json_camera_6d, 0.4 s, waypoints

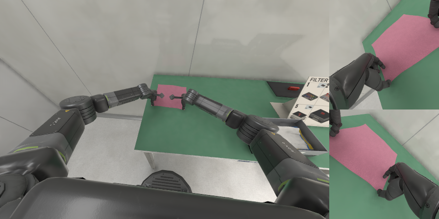R 135 -30 806, 0 61 79, 7 -79 61, 24, tips 15 19 124, 15 74 125, 7 44 74, -10 40 66, -21 39 59. L -78 -59 829, 0 61 79, -24 77 -59, 25, tips 15 -19 124, 15 -74 125, 6 -44 74, -10 -40 66, -21 -39 59. Base. Head 6 52. Camera 634, 0 -61 -79
{"right": {"position": [0.135, -0.030, 0.806], "rotation": [-0.997, -0.057, 0.047, 0.074, -0.788, 0.611], "gripper": 0.024, "thumb": [0.015, 0.019, 0.124], "index": [0.015, 0.074, 0.125], "middle": [0.007, 0.044, 0.074], "ring": [-0.010, 0.040, 0.066], "little": [-0.021, 0.039, 0.059]}, "left": {"position": [-0.078, -0.059, 0.829], "rotation": [0.970, 0.193, -0.150, -0.245, 0.767, -0.593], "gripper": 0.025, "thumb": [0.015, -0.019, 0.124], "index": [0.015, -0.074, 0.125], "middle": [0.006, -0.044, 0.074], "ring": [-0.010, -0.040, 0.066], "little": [-0.021, -0.039, 0.059]}, "base": [0.000, 0.000, 0.000], "head": [0.105, 0.906]}

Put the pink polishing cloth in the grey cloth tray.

{"right": {"position": [0.135, -0.028, 0.808], "rotation": [-0.998, -0.048, 0.038, 0.061, -0.791, 0.609], "gripper": 0.016, "thumb": [0.015, 0.026, 0.124], "index": [0.015, 0.069, 0.125], "middle": [0.007, 0.043, 0.075], "ring": [-0.010, 0.041, 0.065], "little": [-0.021, 0.039, 0.059]}, "left": {"position": [-0.077, -0.058, 0.830], "rotation": [0.970, 0.192, -0.150, -0.244, 0.767, -0.593], "gripper": 0.006, "thumb": [0.015, -0.025, 0.124], "index": [0.015, -0.069, 0.125], "middle": [0.006, -0.044, 0.074], "ring": [-0.010, -0.040, 0.066], "little": [-0.022, -0.039, 0.059]}, "base": [0.000, 0.001, 0.000], "head": [0.107, 0.905]}
